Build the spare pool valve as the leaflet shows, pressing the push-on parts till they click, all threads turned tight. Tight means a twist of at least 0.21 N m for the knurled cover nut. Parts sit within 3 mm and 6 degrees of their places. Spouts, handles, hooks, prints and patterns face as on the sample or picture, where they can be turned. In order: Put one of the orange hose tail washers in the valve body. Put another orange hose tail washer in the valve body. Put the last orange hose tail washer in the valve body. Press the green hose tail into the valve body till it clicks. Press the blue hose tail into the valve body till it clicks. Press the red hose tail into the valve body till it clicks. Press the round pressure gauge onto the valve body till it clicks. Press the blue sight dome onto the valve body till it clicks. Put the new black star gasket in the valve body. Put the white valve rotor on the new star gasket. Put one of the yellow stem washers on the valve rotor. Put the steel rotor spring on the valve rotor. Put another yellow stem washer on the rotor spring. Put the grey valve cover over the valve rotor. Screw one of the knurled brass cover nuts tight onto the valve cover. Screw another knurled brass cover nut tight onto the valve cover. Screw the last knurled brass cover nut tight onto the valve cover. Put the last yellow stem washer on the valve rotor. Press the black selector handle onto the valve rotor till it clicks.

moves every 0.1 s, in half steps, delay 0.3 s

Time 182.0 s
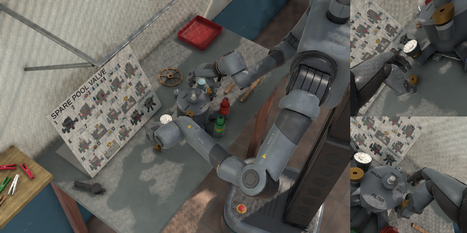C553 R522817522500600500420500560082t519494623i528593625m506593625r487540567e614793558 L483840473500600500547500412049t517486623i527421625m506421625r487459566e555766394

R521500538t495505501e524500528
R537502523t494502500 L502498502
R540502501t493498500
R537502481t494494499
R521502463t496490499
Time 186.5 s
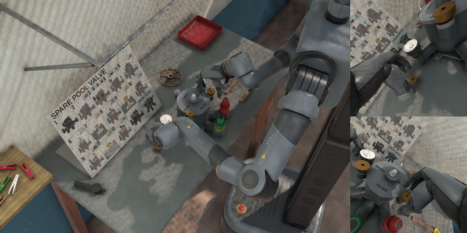C553 R532817519500600500413500549058t517500624i526575625m506574625r487540567e621793562 L483840473500600500547500412049t517486623i527421625m506421625r487459566e555766394

R502500500498398500500t500509499r500500501
R502498498498398500500t500512500m500501500
R502498500498396500500t500506500i500497499m500498499r500500499
R502498502498398500500t501511499i499493499m500494498r500500497
R500498504498398500500t501517497i499491498m500491497
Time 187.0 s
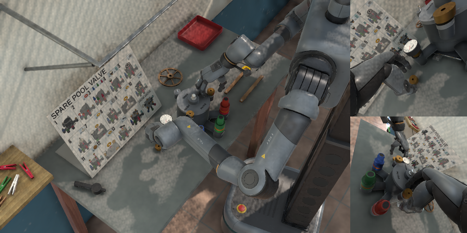C553 R533817519500600501406500467044t517513623i526574625m506573625r487540567e622785584 L483840474500600500547500412049t517486623i527421625m506420625r487459566e555766394

R500498504498398500500t500501500i500503500m500503501r500500501
R500498502498398498500m500506502e415440510
R498498502498398498500t499492501m500507502
R500498500498398498500t500497501i500502501m500503501
R500498502498398498500
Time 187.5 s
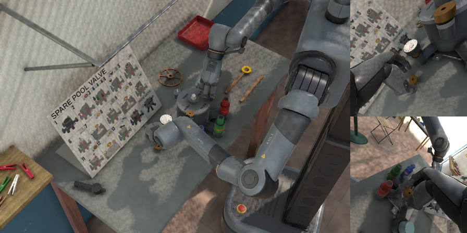C553 R534817519499600501473501404029t517525623i526570624m506570624r487540566e605763603 L483840474500600500547500412049t517486623i527421625m506421625r487459566e555766394

R500498502498398498500m500501500
R498498500500404500500m500500499
R498498500500438500500m500499500
hold
hold
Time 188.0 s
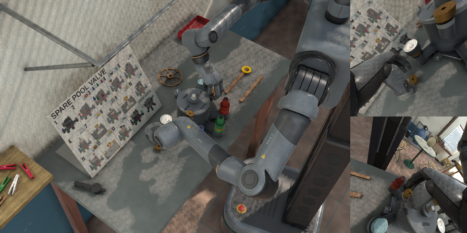C553 R533817519500600500563500422038t517520624i526573625m506574625r487540567e583756595 L483840474500600500547500412049t517486623i527421625m506421625r487459566e555766394

hold
hold
Rt500504500i500496500m500496500
Rt500510500i499491500m500491500
Rt500513500i499487500m500487500
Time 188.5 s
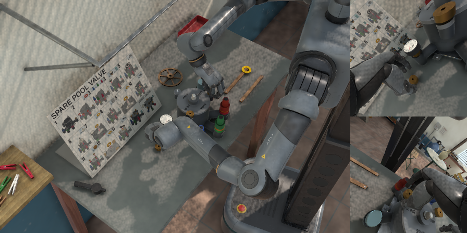C553 R533817520500600500576500435037t517520624i526573625m506573625r487540567e577754590 L483840474500600500547500412049t517486623i527421625m506421625r487459566e555766394

Rt500506499i500496499m500497499
Rt502521493i499491497m500491495r500500498
Rt504537483i499484493m500483491r500500497
Rt505540480i499481492m500480490r500500497
R502496496500506500500t504532486i499485494m500483492r500500497
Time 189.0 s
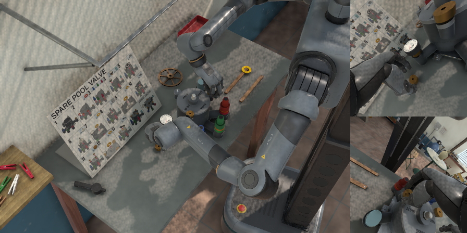C553 R533817520500600500576500435022t517527624i525565625m506567625r487540566e577754590 L483840474500600500547500412049t517486623i527421625m506420625r487459566e555766394

R502496494500520500500t505530487i499486495m500484493r500500497
R502496494500554500500t506535484i499484494m500482492r500500497
R502496494500584500500t506539481i499482493m500480491r500500497
R500496494500598500500t506540479i498481492m500480490
R500496496500600502500r500501497
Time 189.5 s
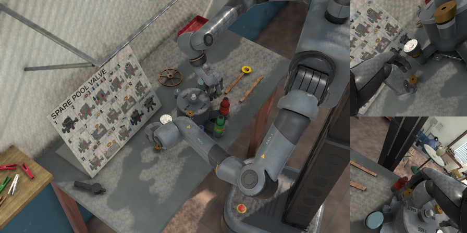C553 R533817519500600500567500426019t517529623i525564624m506566624r487540561e579755591 L483840474500600500547500412049t517486623i527421625m506420625r487459566e555766394

R500496496500602502500
R498496496500602500500
R498496496498600500500t505539480r500501499
R496496496500600502500
R496496496500600502500e573580453
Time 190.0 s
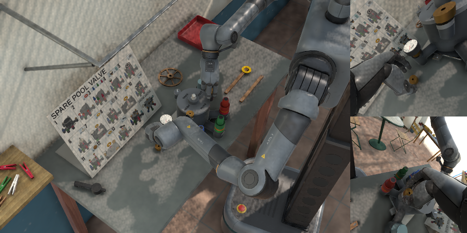C553 R533817519500600501482501402019t517530623i525564624m506566624r487541557e598759602 L483840474500600500547500412049t517486623i527421625m506421625r487459566e555766394

R494494498500598502500
R494494500502582502500
R494494500502562502500
R494494502500534500500
R496494502500512500500
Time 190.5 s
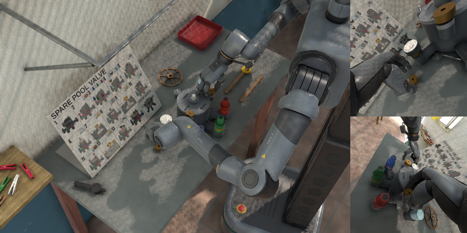C553 R533817518500600499411500455019t517529623i525564624m506566624r487542557e617776595 L483840474500600500547500412049t517486623i527421625m506421625r487459566e555766394

hold
hold
R494496502502544500500
R494496502502580500500
R494494504502560500500
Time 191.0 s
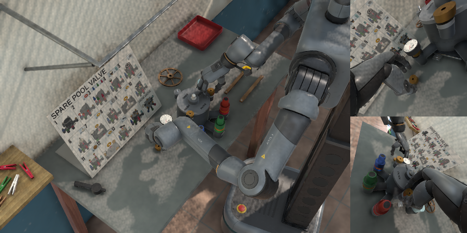C553 R533817518500600499403500475019t516529623i525564624m506566624r487542557e621783587 L483840474500600500547500412049t517486623i527421625m506421625r487459566e555766394

R496494504502524500500t508540480i499482493r500501500
hold
hold
R496494506502532498500e486510469
R496496506502560498500
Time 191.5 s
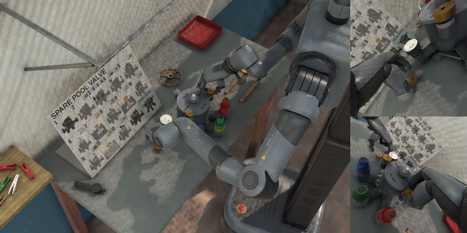C553 R533817518500600499401500514019t514529623i525563624m506566624r486543557e623789575 L483840473500600500547500412049t517486623i527421625m506420625r487459566e555766394

R496494506502548500500
Rt511541479m500479490
hold
hold
Rt509532487i499487495m500484493 L498508502t500497500i500503500m500503500
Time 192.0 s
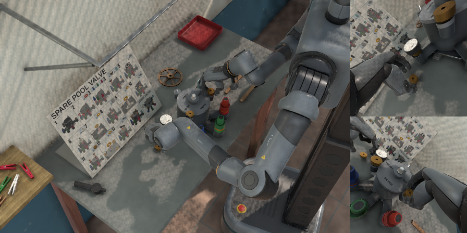C553 R533817518500600499409500542019t513529623i525563623m506566624r486543557e621792566 L483840473500600500547500412049t517486623i527421625m506421625r487459566e555766394

R498492506t503512497i500495499m500494498 L496516504t500495500i500505500m500505500
Rt499500500i500501500m500501500 L498522504m500505500
Rt500499500i500501500m500501500 L498524502t500496500i500505500m500505500
Rt500500499i500502500m500502500 L500520502t500497500i500505500m500505500
Rt500500499i500502500m500503500 L500514500t500497500i500505500m500505500
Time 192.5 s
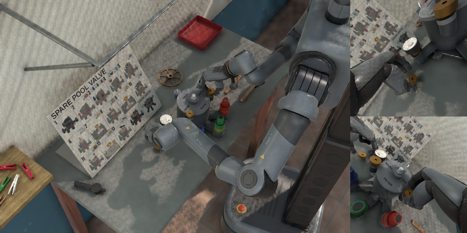C553 R532817518499600500409500542022t513526623i525564624m506566624r486543557e621792566 L482843474500600500547500412041t517482623i526425625m506425625r487459566e555767396

Rt501496499i501506500m500506500r500499502 L500508500t500497500i500505500m500505500
Rt502493500i501508500m500507500r500499505 Lt500497500i500505500m500505500
Rt503494500m500504500r500498506 Lt500496500i500505500m500505500
Rt502498501i500503501r500498506 Lt500496500i500505500m500505500
Rr500499505 Lt500496500i500505500m500505500
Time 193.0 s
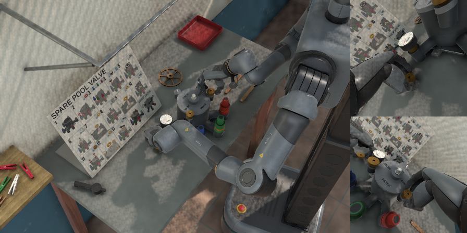C553 R532816519499600500410500543031t514522623i526569624m506571624r487542558e621792566 L482847474500600500547500411030t517478623i525432625m506432625r487459566e555769397

Lt500498500i500501500m500501500
Rt501501500r500500502 Lt501490498i500504499m500504498r500500499
Lt502482495i499507497m500507496r500500497
R502498502t501498500i500503500m500503500 Lt502480495i499509497m500508496
R507490511500502500500t500492500i501509500m500508500 L500496500t502480494i499510497m500510496r500500497
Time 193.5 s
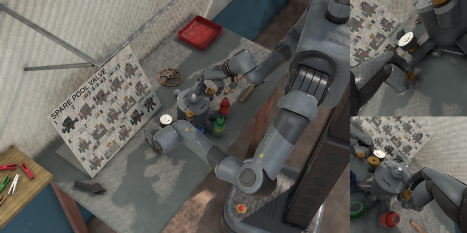C553 R532816519500600500410500543039t516519623i526574625m506574624r487540566e621792566 L482847474500600500547500412023t517476624i525436625m506436625r487459566e555769397

R517486521500508500500t500489500i501512500m500511500 L500490500r500500497
R537498545500516500500t500491500 L500478500t501481495
R553516568500522500500e566492533 L502464500r500500497
R561528578500524500500e578486537 L504438506
R563532578500524500500e582482534 L507416515500498500500t502481495r500499497
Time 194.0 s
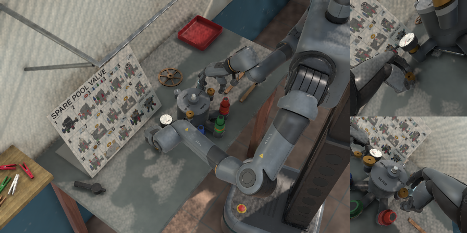C553 R535814522500600500412500547056t517511623i527584625m506583624r487540567e622792566 L482845474500600500547500412021t517474623i525436625m506437624r487459561e555768397

R563534576500526500500e582476528 L510408525500494500500
R559536576502526500500e578472525 L516412535500492498500
R559536576502524498500e575466523 L521422550500490498500r500499499
R559536578500524498500e573462521 L524432564500486500500
R559538576500526500500e569460517 L529448576500484500500
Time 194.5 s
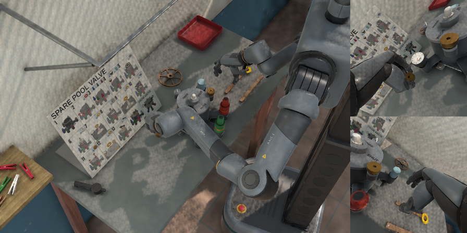C553 R553823545499600500426500568062t517508623i527586625m506586624r487540567e648786577 L485823479500600500550500413021t516474623i525437625m506437624r487458558e554763392

R559540574502526500500e563460514 L532460582500482500500
R559542574502524500500e557458512 L534472587500482500500
R557540572500522500500e551460510 L534484589500482500500
R546538559500518500500e538470507 L536496589500482500500
R531532542500514500500e522482502 L534506587500482500500
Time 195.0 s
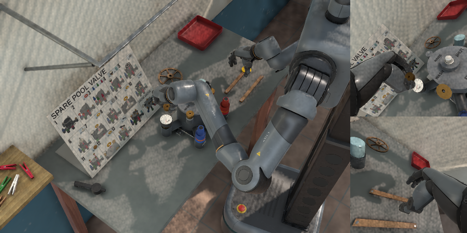C553 R569834566500600500444500583062t517508623i527586625m506586624r487540567e666775581 L493810500500600500563500422021t516474623i525437625m506437624r486457557e551771403

R517518521e508492501 L527512570500486500500
Re502498500 L519516547500490500500
L511512521
R500498498
L500500500
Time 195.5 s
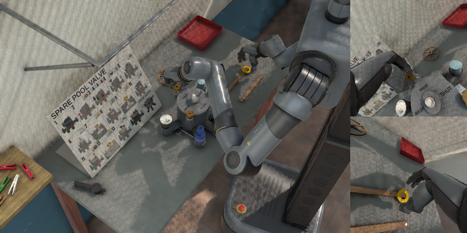C553 R577841576500600499453500588062t517508623i527586625m506586624r487540567e672770582 L500811519501600499573499432021t516474623i525437625m506437624r486457557e549780418

L500500500
hold
L498500500
L496502500
L496504500
L500508500
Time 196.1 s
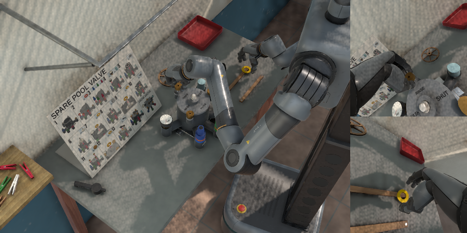C553 R577841576500600500453500588062t517508623i527586625m506586624r487540567e672770582 L501813521500600500574499433021t516474623i525437625m506437624r486457557e549781421

L500510502
L500512500
L500512500
L500510498
hold
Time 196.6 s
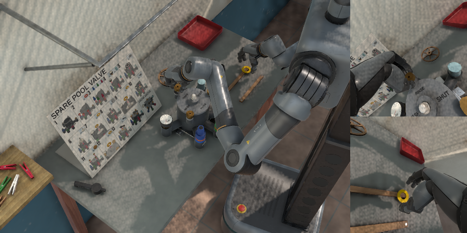C553 R577841575500600500453500588062t517508623i527586625m506586624r487540567e672770582 L500814521501600500574499433021t516474623i525437625m506437624r486457557e550781421

L500500500
L500500500
Lt503480495i499510497
L500500500500504500500
L500500500500522500500
L500498500500544500500
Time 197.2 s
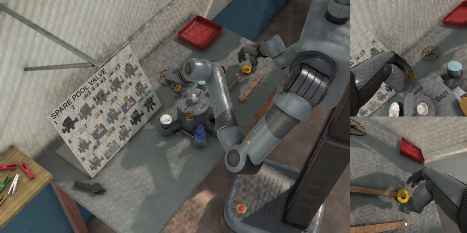C553 R577841575500600500453500588062t517508623i527586625m506586624r487540567e672770582 L500816521500600500574499433021t516474623i525437625m506437624r486457557e550782421

L500500500500558500500
L500500500500562500500
L500500498500564498500
L500500498502560498500
L500500500502536500500
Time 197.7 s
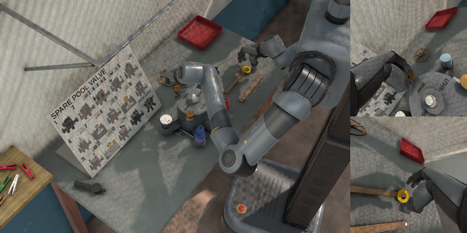C553 R577841575500600500453500588062t517508623i527586625m506586624r487540567e672770582 L500816521500600499541499409021t517474624i525437625m506437624r486457557e543774416

L500500500500512500500
hold
hold
Lt501485496i499508498m500507498
L500500502t500495499i500503499m500502499
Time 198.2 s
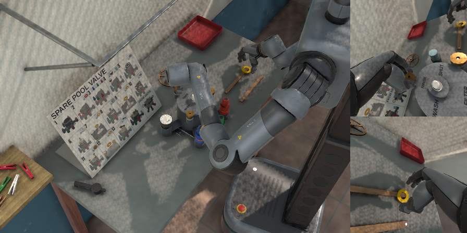C553 R577841575500600500453500588062t517508623i527586625m506586624r487540567e672770582 L500816521500600500514500401021t518474624i525436625m506437624r486457557e537768415

Lt500501500i500499500m500499500
Lt500501500i500499500m500499500
L500502504t500501500i500498500m500498500
L499502508t500502500i500497500m500498500
L499502512t500504500i501493500m500493500r500501501
L497502516t500509499i501489500m500488500r500501505
L497502518t499514499i501485500m500484500r500501505
L497502518t499518499i502484500m500483500r500501506
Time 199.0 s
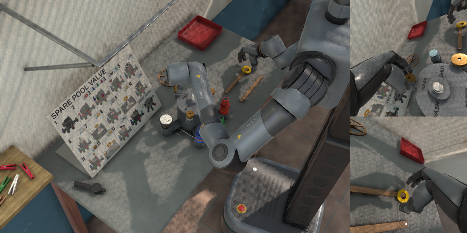C553 R577840575500600500453500588062t517508623i527586625m506586624r487540567e672770582 L500816522501600500514500401032t518481624i525432625m506433625r487458557e537769417

L497504518t499520498i501484500m500484500r500501505
L497502516502500502500t500511499
L499500510t500500501r500500502
Lt500494501r500500501
hold
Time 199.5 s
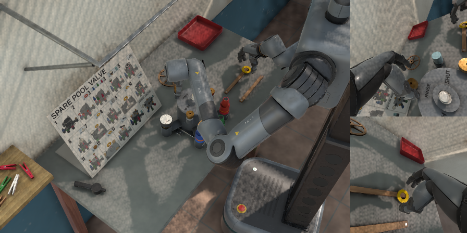C553 R577841576500600500453500588062t517508623i527586625m506586624r487540567e672770582 L500817527500600500514500401081t517506622i528408625m506408625r487460565e535770421

hold
L483500509t500496501
L469500520
L472498532t499494501
L487500541t500492501
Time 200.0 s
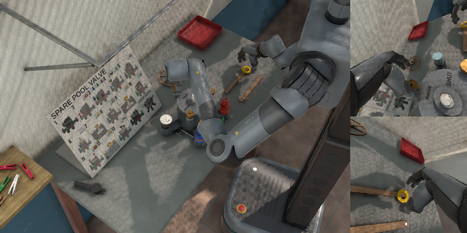C553 R577840575500600500453500588062t517508623i527586625m506586624r487540567e672770582 L498817528500600500514500401080t517503623i528407625m506407625r487460566e535770422

L511498541t502491501
R502500502500502500500 L530498532t504491501
L541498513
L545500491t505499500
L528500470t502502500
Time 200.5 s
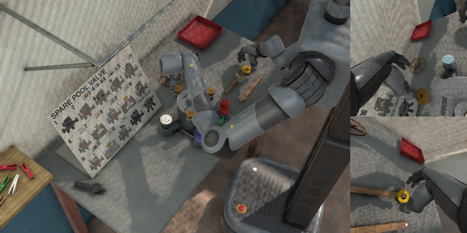C553 R577841576500600500453500588062t517508623i527586625m506586624r487540567e672770582 L496817536500600500514500401072t514496624i528407625m506407625r487460566e532770430

L509502461t501505500
R498500498 L487500463t498506500
L470502470t496509499
L457502487t493509499
L452500505t491506499
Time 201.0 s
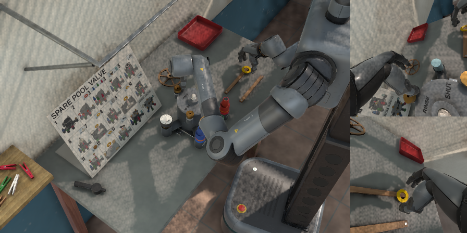C553 R577841576500600500454500589062t517508623i527586625m506586624r487540567e672771582 L503817531500600501514501401070t523493624i528407625m506407625r487460566e536771423

L464498530t491498500
L485498543t494495500
L511498541t498494501
L530496532t501494501
L539498511t504495501
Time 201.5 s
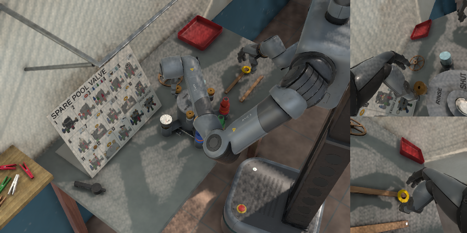C553 R577841575500600500453500588062t517508623i527586625m506586624r487540567e672771582 L494817532500600500514500401082t513506623i528407625m506407625r487460566e533769425

L543500491t507497501
L530502470t507502500
L513504459t506506500
L489504457t503509499
L468502466t499511499
